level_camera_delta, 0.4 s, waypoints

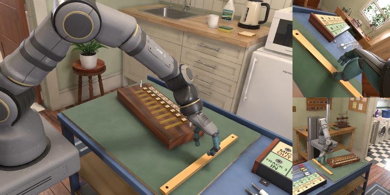R 190 471 555, 2 100 2, 71 0 -70, 32, tips 13 17 104, 20 62 106, 5 61 105. Base. Camera 540, 2 49 87, 100 -5 0

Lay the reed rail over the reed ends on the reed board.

R501512493497506502502t500499500i500500500m500501500 B500500500
